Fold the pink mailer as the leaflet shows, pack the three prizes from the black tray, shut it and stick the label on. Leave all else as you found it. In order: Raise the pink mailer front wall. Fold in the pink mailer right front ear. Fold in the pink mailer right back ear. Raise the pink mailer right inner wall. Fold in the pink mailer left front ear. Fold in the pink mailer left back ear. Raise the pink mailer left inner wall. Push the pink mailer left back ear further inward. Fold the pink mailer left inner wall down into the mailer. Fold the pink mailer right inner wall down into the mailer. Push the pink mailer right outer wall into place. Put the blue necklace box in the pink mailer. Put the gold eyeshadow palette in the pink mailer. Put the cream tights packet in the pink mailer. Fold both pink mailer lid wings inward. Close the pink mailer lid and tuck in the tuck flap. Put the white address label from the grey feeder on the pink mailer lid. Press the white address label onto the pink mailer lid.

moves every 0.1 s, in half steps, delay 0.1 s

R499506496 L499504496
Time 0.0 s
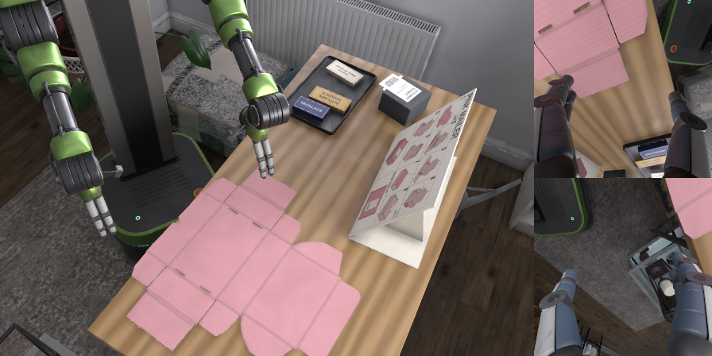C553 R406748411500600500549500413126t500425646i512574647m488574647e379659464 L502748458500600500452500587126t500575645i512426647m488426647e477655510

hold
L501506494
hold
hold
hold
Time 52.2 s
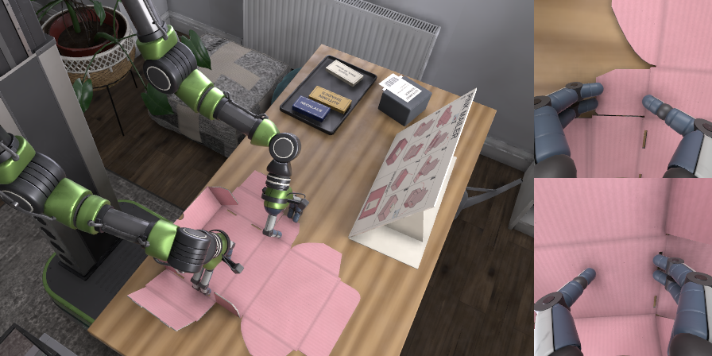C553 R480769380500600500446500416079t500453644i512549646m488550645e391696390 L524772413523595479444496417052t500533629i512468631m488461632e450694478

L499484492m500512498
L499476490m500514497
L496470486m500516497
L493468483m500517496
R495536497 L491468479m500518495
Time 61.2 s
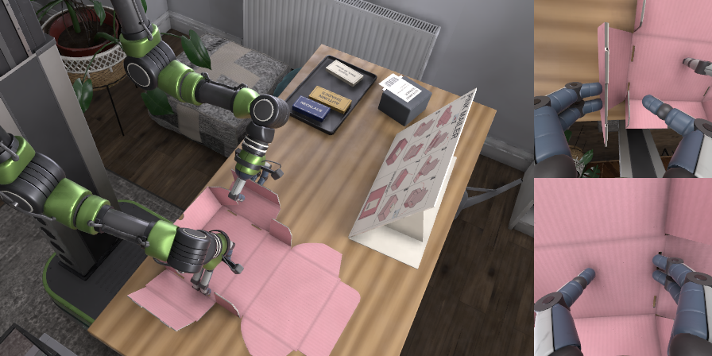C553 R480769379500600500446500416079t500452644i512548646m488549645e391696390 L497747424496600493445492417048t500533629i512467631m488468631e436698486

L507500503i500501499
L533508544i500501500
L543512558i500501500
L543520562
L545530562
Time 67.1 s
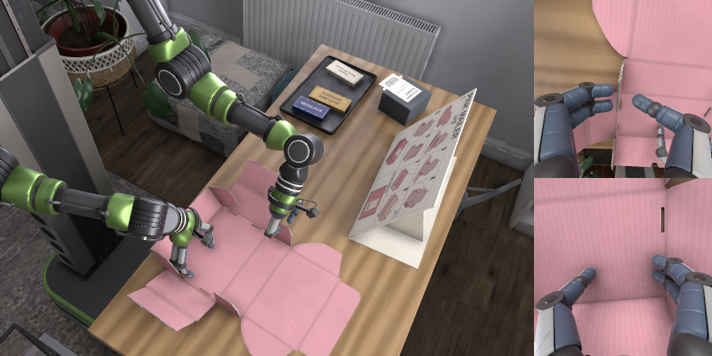C553 R468769389521596483445497416077t500453646i512547646m488548646e364699399 L520755405500600500446500416021t500520629i512481630m488481630e460688468

L502562498t500493496i500505498m500505498
Rt500492501 L502546500t500498499i500501500m500501500
Rm500498502 Lt500495499i500503499m500503499
Lt500503502i500499501m500499501
Rt500491500 Lt500503502
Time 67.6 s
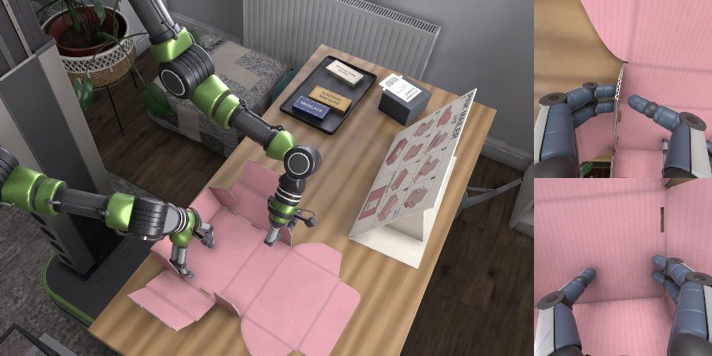C553 R468768389521596483445497416077t500453646i512547646m488548647e364699399 L520764405500600500446500416013t500514628i512485630m488485630e462686466

R496538499m500498502
hold
Rt500491500
L506506497
Rt500491500 L508506497
Rm500499501
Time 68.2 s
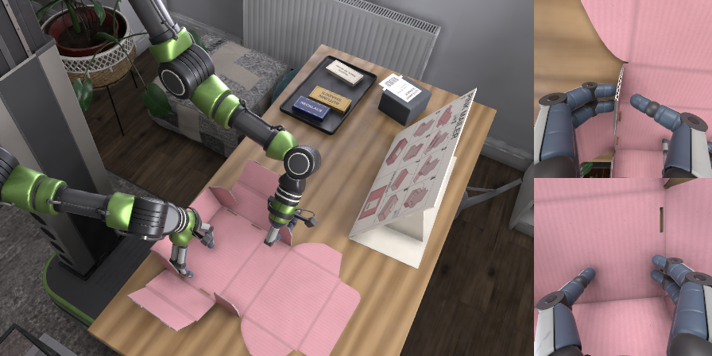C553 R468768389521596482445496417078t500452646i512547646m488547647e364699399 L521764405500600500446500416017t500518629i512484630m488484630e462686466

hold
Rm500500501
Rt500490499
hold
Lt500495500i500505500m500505500
Rt500490500
Rm500501501 Lt500495500i500505500
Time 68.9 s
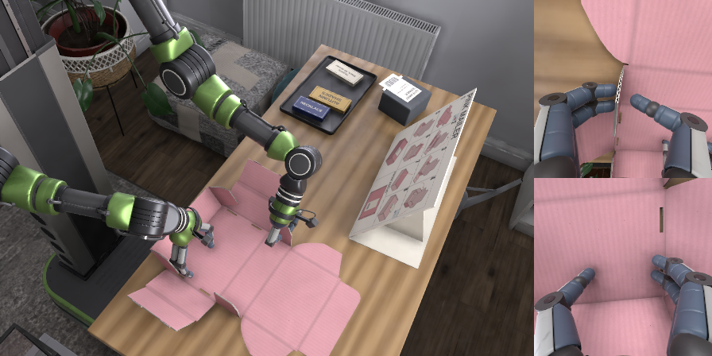C553 R468769389520596482445496417078t500452645i512547646m488547647e364699399 L521764404500600500446500416016t500517629i512485630m488484630e463686466

Lt500495500i500505500m500505500
Lt500495500i500505500m500505500
Lt500495500i500505500m500505500
Lt500495500i500505500m500505500
Rt500489500 Lt500497498i500502499m500502499
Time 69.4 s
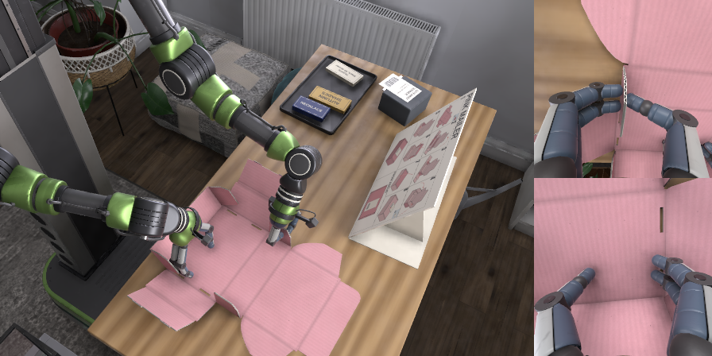C553 R468769389521596482445496417078t500452645i512547646m488547646e364699399 L521764404500600500446500416000t500509630i512492631m488492631e463686466

Rm500502501 L502506500t500491493i500506495m500506496
Lt500486488i500511492m500511492
Lt500485488i500512492m500512492
Lt500485489i500513493
hold
hold
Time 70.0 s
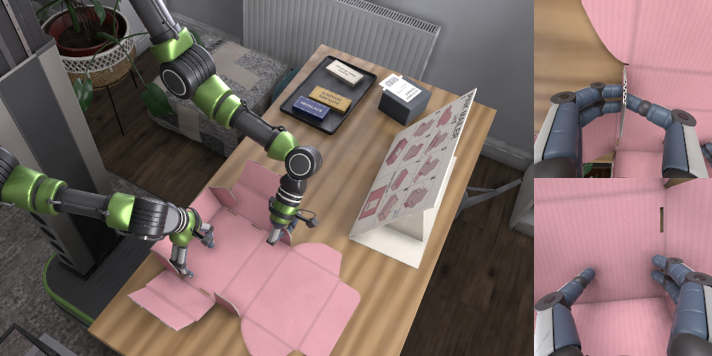C553 R468769389521596482445496417078t500452645i512547646m488547646e364699399 L521764405500600500446500416000t500507628i512493630m488493630e463686466

hold
Rt500488501 L492496503495500493500
Rm500503502 L483488509490498485500
L470482515485498478500
L458480520482498474500
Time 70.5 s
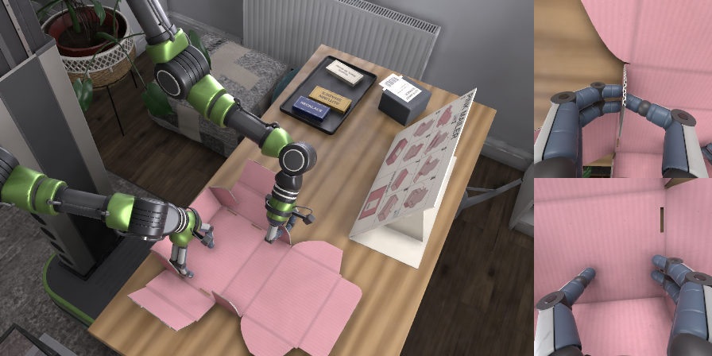C553 R468768389521596483445497416078t500452646i512547646m488547647e364699399 L520763405506600496446500416000t500507628i512493630m488492630e458689469

Rt500487500m500503501 L447486528480496471500
L440494531477494469500i500513492m500513491
Rt500487499 L434506534475494467500
L434518534473494466500
Rt500487499m500504501 L440530531473494468500
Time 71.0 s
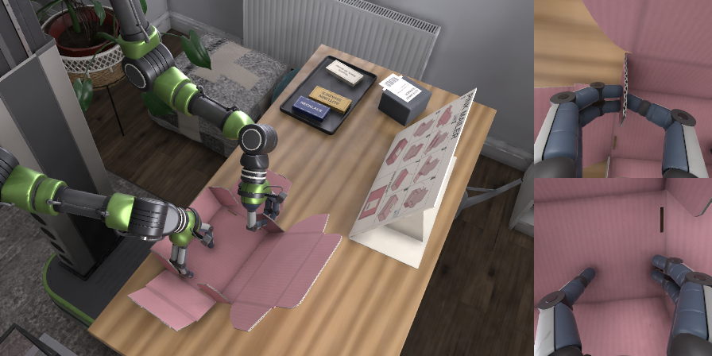C553 R468768389521596483445497416078t500452646i512547646m488547647e364699399 L510760411531593481449499414000t500507629i512492630m488492631e435698484

Rt500487499 L448538530475496469500
L465532521483498480500
hold
Rt500487499 L490510503498500498500
hold
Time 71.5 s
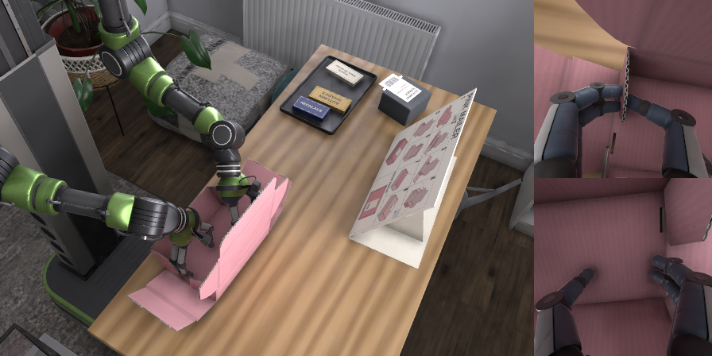C553 R468768389521596482445497417079t500450646i512547646m488547647e364699399 L503765415548582470451496413000t500507629i512492629m488492631e418699496

Rm500504501 L492508501
Rt500489499
R496532501 Li500513494m500514490
R494506499499500504500t500490499
R492478499503498504500t500491499m500505500
R492472499t500495500
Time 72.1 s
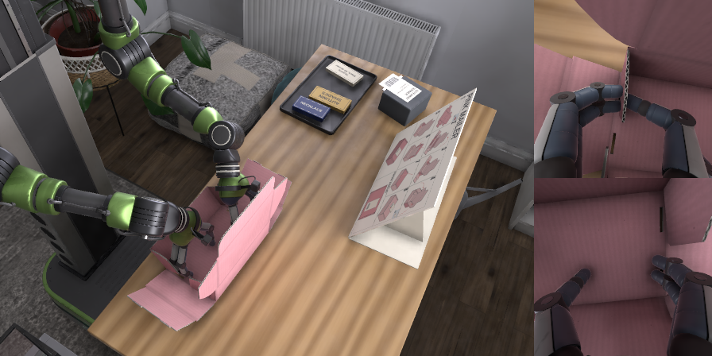C553 R468768389519597482445496417088t500443645i512547646m488548647e364699399 L503765415548582470452496413000t500507629i512493629m488492631e418699497

Rt500506501m500500499
Rt500510501m500497500
R498500500
Rt500506500
Rm500498500
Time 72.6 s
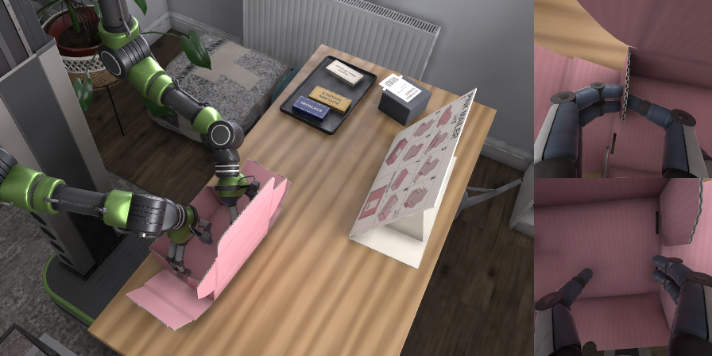C553 R467765389519597483445496416082t500449646i512547646m488549647e363699399 L502765415548583470451496413000t500507629i512493629m488492631e417699497

hold
R500504500
hold
R500504500 Lt500486490i500512495m500514489
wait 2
R502464502498502498500t500508495i500491493m500492494
R506426501497502496500t500512489i500488488m500488489
R504406501t500513485i500487485m500487485
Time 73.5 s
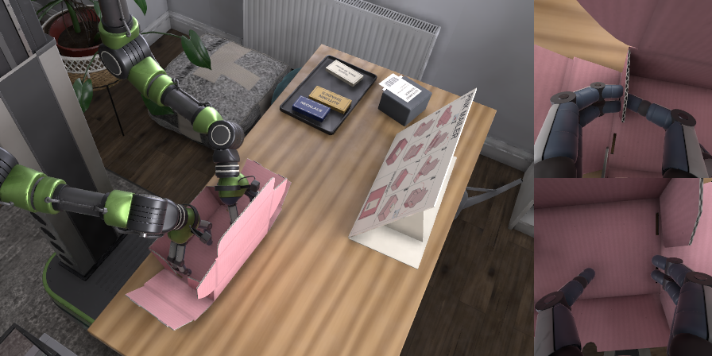C553 R468763389519597483445496416075t500453645i512545645m488545646e363699399 L502765415548583470451496413000t500507629i512493629m488492630e417699497

R502410502t500505498i500498500m500498500
R500408502501500494500t500510497i500494499m500494498
R498398500506498489500t500502498i500499499m500500499
R494390499509496480500t500509495i500492495m500492495
R484394498513492476500t500513493i500489495m500489495
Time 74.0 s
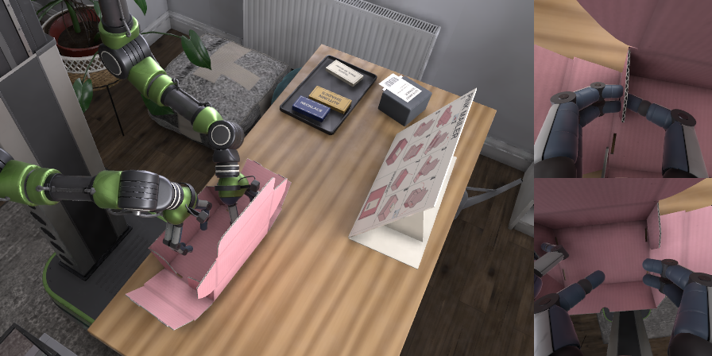C553 R469741389524596483445499417046t500469634i512532636m488532636e361699399 L502765415548583470451496413000t500507629i512493629m488492630e417699497

R458420500515494480500t500498497i500501497m500500496
R433456500518496487500
R435516497522498501500
R455566496526496510500 Li500511495m500515488
R479602497526496514500
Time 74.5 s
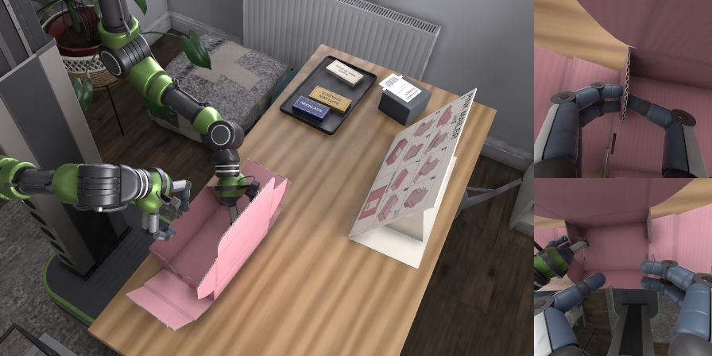C553 R460727389535593496449516416045t500469629i512531631m488531631e351698403 L502765415548583470451496413000t500507629i512493630m488492630e417699497

R492606499520498513500
R498576500513498508500
R498538500
R498512500
hold
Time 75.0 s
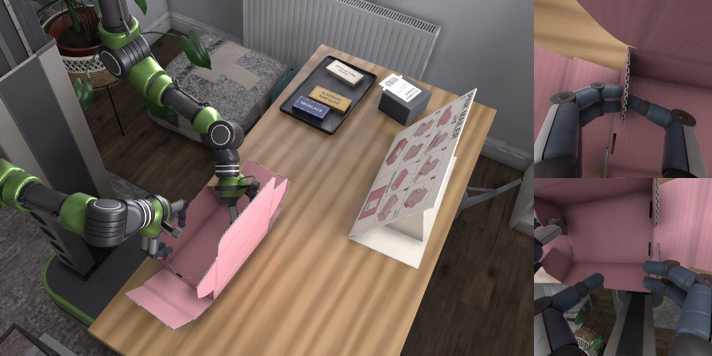C553 R457744389528595511449524417047t500467629i512532631m488532631e354698404 L502765415548583470451496413000t500507629i512493629m488493630e417699497

hold
R496502503
R495504505
R496518503
R502534500
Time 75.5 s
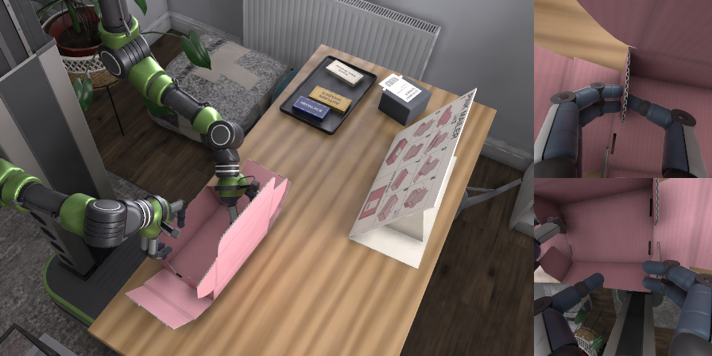C553 R456745390528595511449524417047t500467629i512532631m488532631e353698404 L502765415548583470451496413000t500507629i512493629m488493630e417699497

R506538497
R507532495
R511520494
R515512490
R526512484
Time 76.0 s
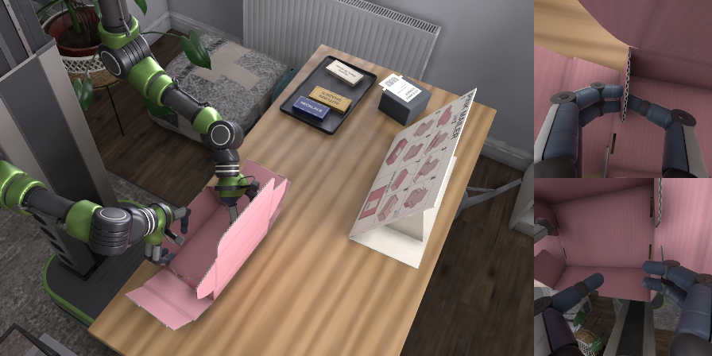C553 R458751389528595511449524417047t500467629i512532631m488531630e355699403 L502765415548583470451496413000t500507629i512493629m488492630e417699497

R533516479
R537522476
R537528476
R535532479m500501501 Li500510496m500516487
R532534481
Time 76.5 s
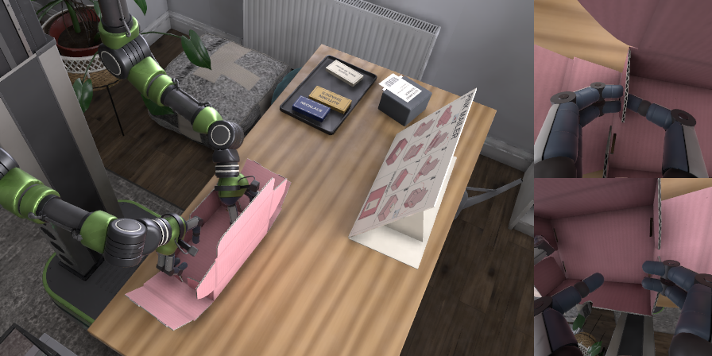C553 R466754384528596510449524417047t500467629i512532631m488531630e363699400 L502765415548583470451496413000t500507629i512493629m488492630e417699497

R521528489500502500500
hold
Rm500502502
Rm500503502
hold
Ri500501500 Lt500489493i500508498m500512491
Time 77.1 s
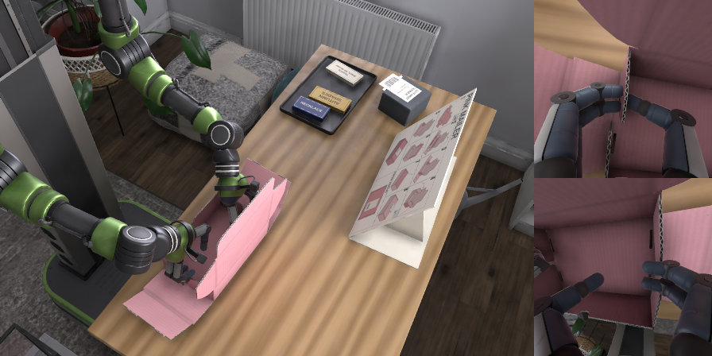C553 R469757381527596509448523417046t500467629i512531631m488531630e368699398 L502765415548583470451496413000t500507629i512493629m488492630e417699497

L498506500t500496498i500503499m500505497
Rm500503502 L500504500t500501500i500499500m500499500
L502504500500500500500t500502500i500498500m500498500
Rm500504502 L502502500t500503500i500497500m500497500
L500500500t500504500i500496500m500496500
L500496500t500514500i500488500m500488500
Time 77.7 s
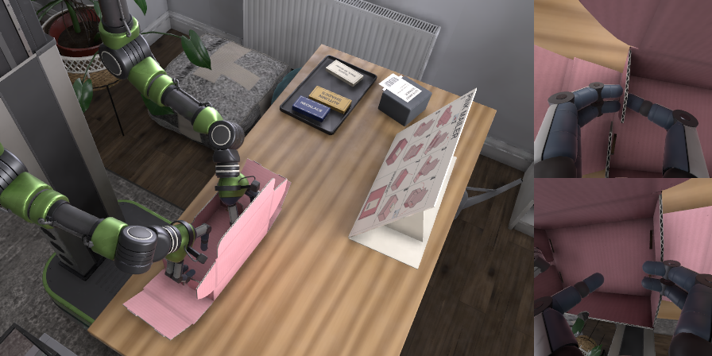C553 R470757381527596509448522417047t500467629i512532630m488531631e368699398 L503765415548583470451496413002t500510629i512491630m488490631e417699497

Ri500501501 L500490500t500520500i500482501m500482500
L500484500t500525509i500474510m500475508
L498478500t500525516i500476515m500478514
L498472500t500519514i500483513m500479514
L498468500
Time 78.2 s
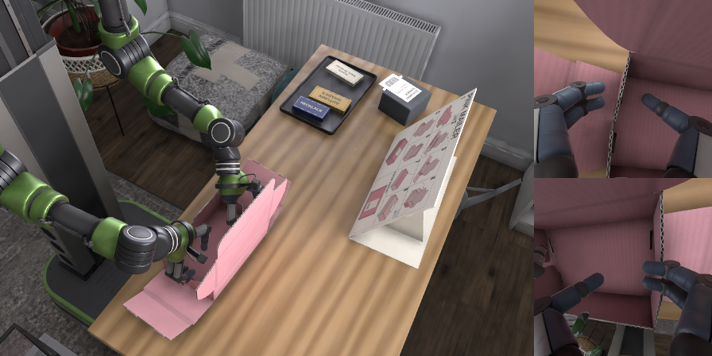C553 R470757381527596509448522417047t500467629i512531630m488532631e368699398 L503762415548583470451496413055t500537637i512465639m488465638e417699497

Rm500503501 L500464500t500505502i500493503
L498462500t500502501
Ri500501502 L498462502
L504462514
L510462527500502502500
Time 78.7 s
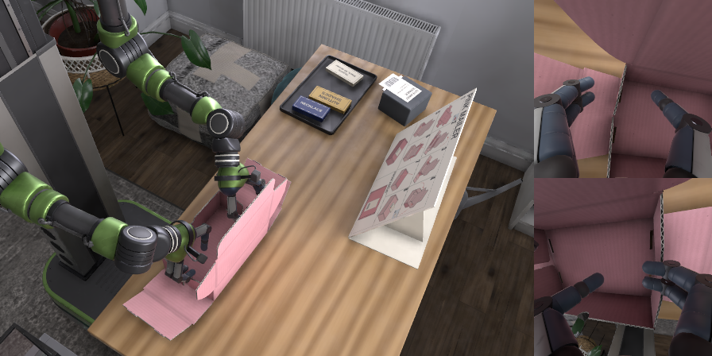C553 R470757381527596509448522417047t500467629i512531630m488532631e368699398 L503754415548583470451496413079t500549645i512453646m488453646e416699498

Rm500502500 L518464538502502502500
Ri500502501 L520470543503502504500
L524480551505502505500
L527490559505504505500
L528496565505504507500
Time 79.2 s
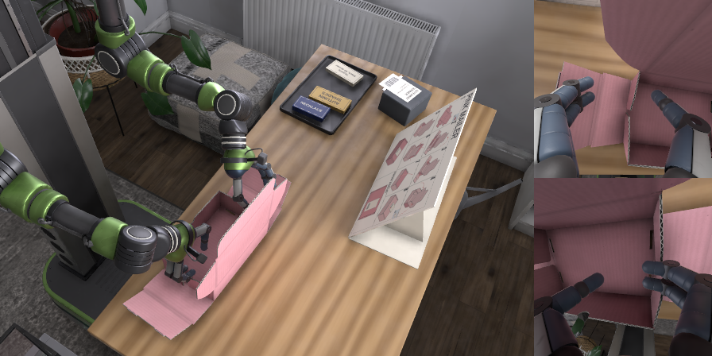C553 R470757381527596509448522417047t500467629i512532631m488532631e367699398 L506746424545584470450496413079t500549645i512452646m488453646e415699498

L528500565505504507500
L530500564505504507500
L530500564503504508500
Rm500502501 L530500566503504510500
L528500567501506510500
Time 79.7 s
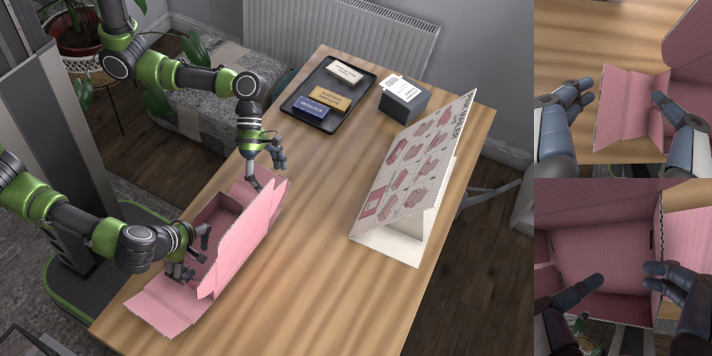C553 R470757381527596509448522417047t500467629i512532631m488532630e367699398 L513745438540587471447496415079t500549645i512452646m488453646e418699495

L530500566501506510500
L530502568501506510500
L536500584501506510500
L540500593499506508500
L530498570499506506500
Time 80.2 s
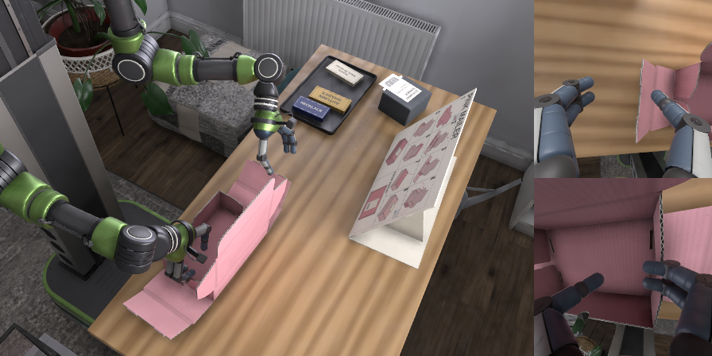C553 R470757381527596509448522417047t500467629i512532631m488532631e367699398 L520745454531590470444492418079t500549645i512452646m488453646e426699493

Rm500501501 L515500536
R496508501
hold
hold
Ri500501500
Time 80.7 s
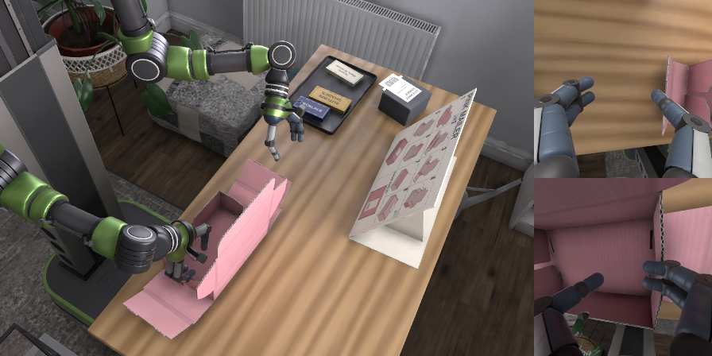C553 R470757381527596509448522417047t500467629i512532631m488532631e367699398 L524745463528591468442490419079t500549645i512452646m488453646e432699494

hold
L496500501
hold
L496500499
Ri500500501
hold
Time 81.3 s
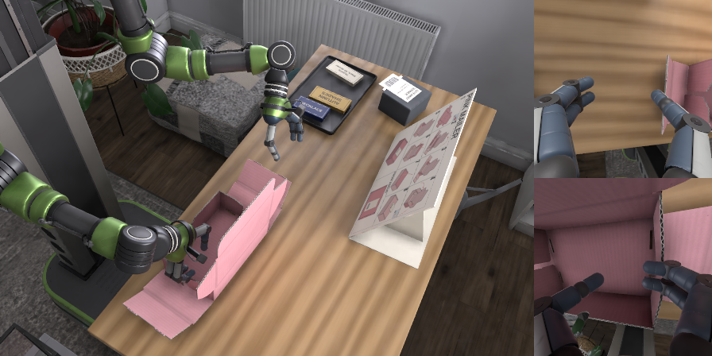C553 R470757381527596509448522417047t500467629i512532630m488532631e367699398 L524745463528591469442490419079t500549645i512452646m488453646e432699494

hold
hold
L496526501
L494552503500498500500
L494572501
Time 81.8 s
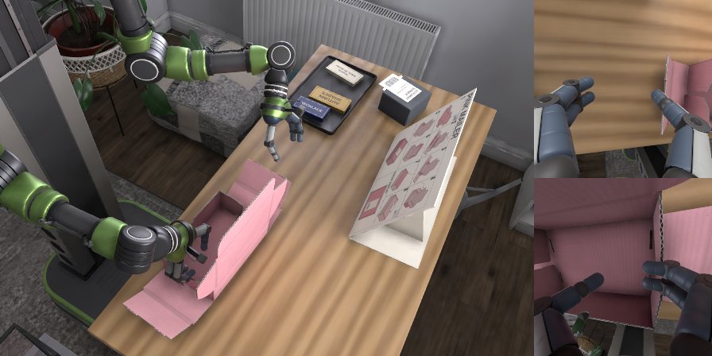C553 R470757381527596509448522417047t500467629i512531631m488532631e367699398 L523747463528591469442490419079t500549645i512452646m488453646e432699494

L493570497
Ri500501501 L487548482
L477522469
L474494463
L474478463
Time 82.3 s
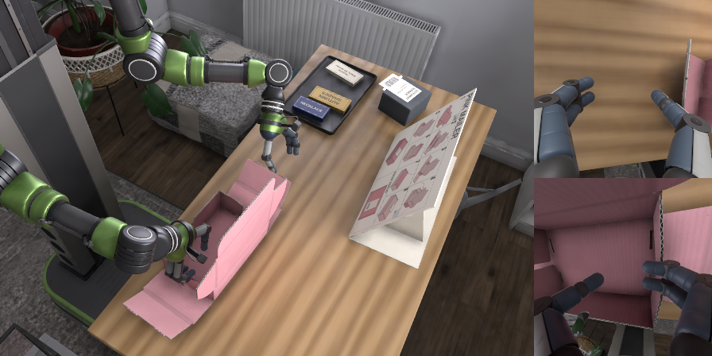C553 R470757381527596509448522417047t500467629i512531631m488532631e367699398 L521758460528591469443490419079t500549645i512452646m488453646e430699493

L477470465
L476468463
L471464454
L461462443
L454466432
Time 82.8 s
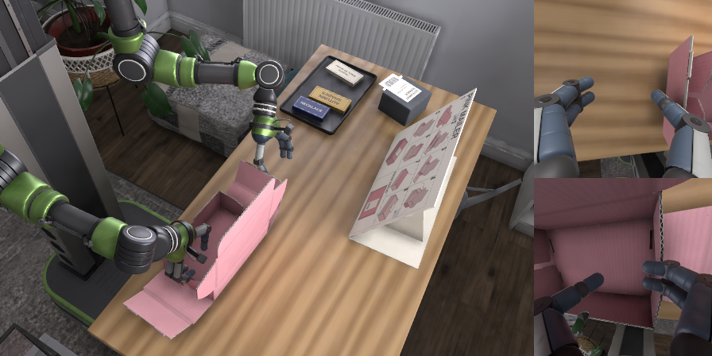C553 R470757381527596509448522417047t500467629i512532631m488532631e367699398 L516751452528591469443490419079t500548645i512452646m488453646e425699493

L451472428
L456488432
L461500441t500501500
Ri500502501 L464510447
L464512449
